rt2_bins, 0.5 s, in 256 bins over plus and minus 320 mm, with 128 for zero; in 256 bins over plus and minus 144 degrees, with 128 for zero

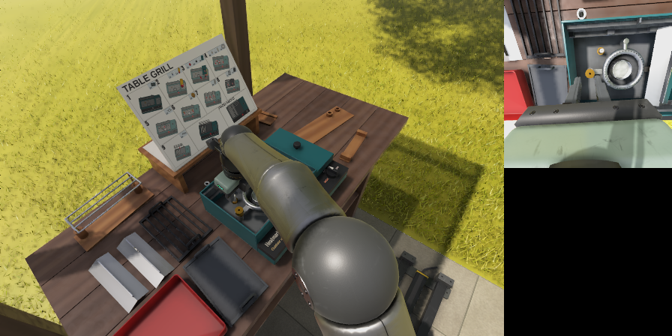R 634 -235 164, 20 1 -98, 4 -100 0, 25. Base. Camera 265 39 775, 48 -46 -75, -74 -67 -7

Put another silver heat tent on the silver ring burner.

0 141 184 124 128 132 129 197 128 128 128
